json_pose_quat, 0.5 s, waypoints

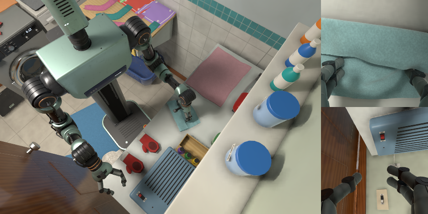R 510 -260 1109, 77 0 -64, 0 100 0, 45, tips 0 -32 145, 12 31 146, -12 30 146. L 393 301 878, 1 0 -100, -98 22 -1, 109, tips 0 64 145, 12 -62 147, -12 -63 147. Base. Camera 616 -87 2033, -28 24 -93, 65 76 0
{"right": {"position": [0.510, -0.260, 1.109], "rotation": [0.422, 0.000, 0.907, 0.000], "gripper": 0.045, "thumb": [0.000, -0.032, 0.145], "index": [0.012, 0.031, 0.146], "middle": [-0.012, 0.030, 0.146]}, "left": {"position": [0.393, 0.301, 0.878], "rotation": [0.005, -0.624, 0.782, -0.003], "gripper": 0.109, "thumb": [0.000, 0.064, 0.145], "index": [0.012, -0.062, 0.147], "middle": [-0.012, -0.063, 0.147]}, "base": [0.000, 0.000, 0.000]}

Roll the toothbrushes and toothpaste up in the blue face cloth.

{"right": {"position": [0.511, -0.260, 1.109], "index": [0.012, 0.031, 0.147], "middle": [-0.012, 0.031, 0.146]}, "left": {"position": [0.389, 0.305, 0.875], "rotation": [0.006, -0.721, 0.693, -0.005], "thumb": [0.000, 0.064, 0.146], "index": [0.012, -0.063, 0.147]}}
